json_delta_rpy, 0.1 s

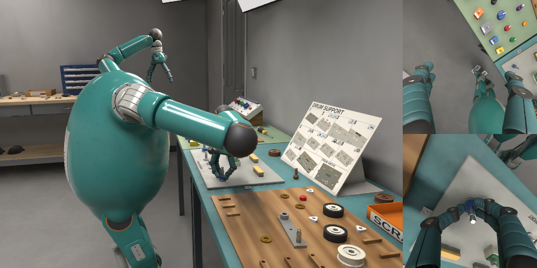R 323 -152 29, -1 7 -100, -49 87 6, 14, tips 0 -16 145, 12 14 146, -12 15 146. L 249 542 348, 5 2 -100, 65 -76 2, 126, tips 0 75 145, 12 -74 147, -12 -74 147. Base. Camera -123 -1192 469, 32 92 -24, 94 -34 -2

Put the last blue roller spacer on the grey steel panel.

{"right": {"grip": 0.00}}
